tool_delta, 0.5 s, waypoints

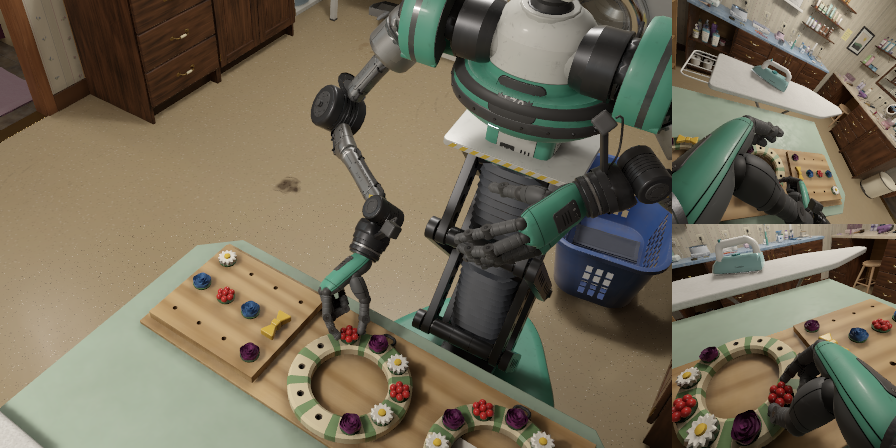R 31 966 745, 17 73 -66, -96 -1 -26, 17, tips 15 24 124, 15 68 125, 7 45 63, -10 43 55, -22 41 51. L 212 647 707, -74 44 51, 51 -12 85, 96, tips 15 12 123, 21 -106 124, 4 -106 125, -13 -107 122, -28 -104 102. Camera 1021, 1 69 73, 100 -1 0

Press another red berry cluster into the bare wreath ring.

R492500508500500500484t503532489i506469487m500500500r499500500l500500500 L500500500
